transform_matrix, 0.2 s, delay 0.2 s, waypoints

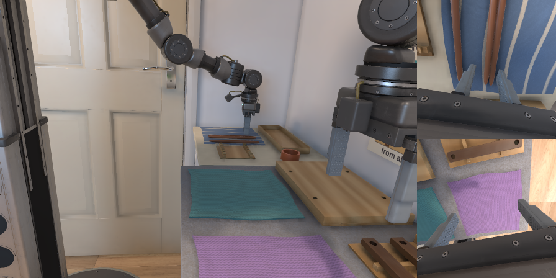R 519 -402 180, 0 0 -100, 0 -100 0, 110. L 593 352 40, 0 0 -100, 23 97 0, 40. Base. Camera 267 -686 335, 15 94 -30, 99 -15 5
right matrix: 1.000 0.000 -0.001 0.519 0.000 -1.000 0.000 -0.402 -0.001 0.000 -1.000 0.180; gripper: 0.110
left matrix: -0.974 0.227 0.005 0.593 0.227 0.974 -0.001 0.352 -0.005 0.000 -1.000 0.040; gripper: 0.040
base: 0.000 0.000 0.000

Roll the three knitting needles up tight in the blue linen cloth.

right matrix: 1.000 0.000 0.000 0.519 0.000 -1.000 0.000 -0.402 0.000 0.000 -1.000 0.180
left matrix: -0.703 0.711 0.005 0.569 0.711 0.703 -0.001 0.323 -0.004 0.003 -1.000 0.040; gripper: 0.068
base: 0.000 0.000 -0.001
